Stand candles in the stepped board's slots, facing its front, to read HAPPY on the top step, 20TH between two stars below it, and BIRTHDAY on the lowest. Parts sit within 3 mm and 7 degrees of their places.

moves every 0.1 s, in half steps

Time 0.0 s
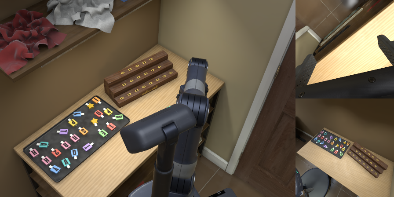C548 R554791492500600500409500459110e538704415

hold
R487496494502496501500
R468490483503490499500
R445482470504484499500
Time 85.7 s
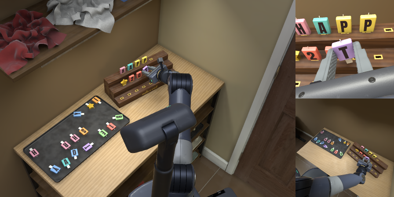C548 R508835596442540571573486567031e539754489

R513516547491524533500
R500514530495516521500
R493508514496508511500
R494502506498502506500
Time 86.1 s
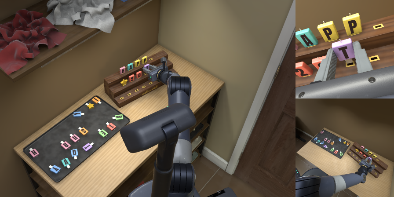C548 R509837602444535575580500559031e539762493

hold
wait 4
R499498497
hold
hold
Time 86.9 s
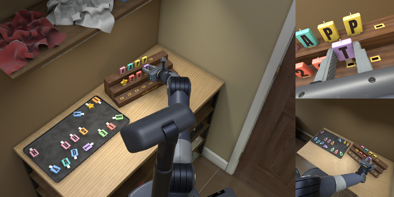C548 R508837602444535575580501560031e539763493

hold
R501504498502502501500
R501510498503502503500
R501512498
R501510498
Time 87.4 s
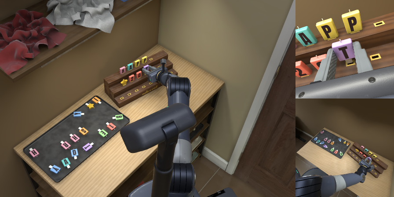C548 R508839602444533576581501559031e538765494

R499508497
R499510497
hold
hold
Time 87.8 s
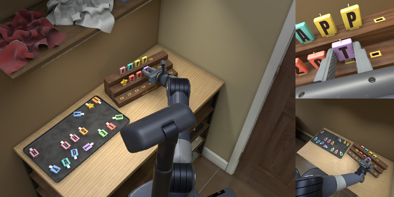C548 R508842602444533576581501559031e538766494

hold
R501506498
R501512498
R501514498
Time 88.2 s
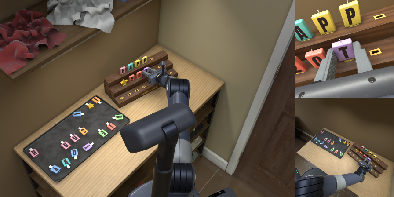C548 R508844602444533576581501559031e538767495

R501508498500500500510
R501502498500500500506
hold
hold
R501496496
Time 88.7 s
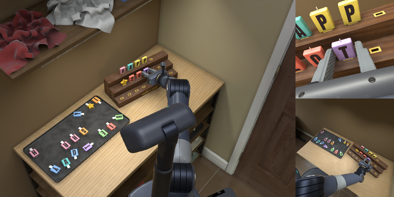C548 R508845602444533576581501559037e538768495

R508490488
R514482479501500498500
R508480471503492486500
R494482462505484474500
